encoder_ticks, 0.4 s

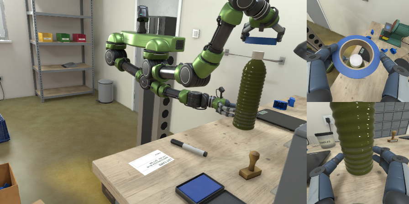R joints -95 70 23 88 -25 2, -6 722 214, 18 98 3, 98 -18 0, 68, tips 0 -43 146, 12 42 147, -12 43 146. L joints 77 91 63 -71 -108 140, 5 761 533, -77 -33 -54, -39 92 0, 99, tips 0 58 146, 12 -55 147, -12 -62 147. Torso joints 324. Camera 889 1208 550, -60 -73 -32, -78 62 6
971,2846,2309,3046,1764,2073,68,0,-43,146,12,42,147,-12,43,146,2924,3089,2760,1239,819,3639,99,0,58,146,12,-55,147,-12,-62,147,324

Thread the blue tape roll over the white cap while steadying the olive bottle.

972,2847,2307,3048,1764,2070,45,0,-36,145,12,36,147,-12,35,146,2924,3088,2762,1239,818,3639,84,0,47,147,12,-52,147,-12,-43,149,324
